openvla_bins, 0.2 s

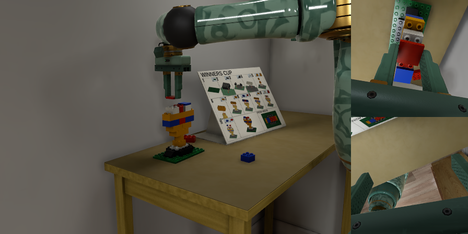R 534 -332 1341, 2 98 19, 81 -13 57, 110. L -8 -71 1012, 1 98 19, -77 -11 63, 31. Base. Camera 1134, -2 -98 -19

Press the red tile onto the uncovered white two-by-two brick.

128 128 128 128 128 128 255 126 134 130 127 126 127 48 128 128 128
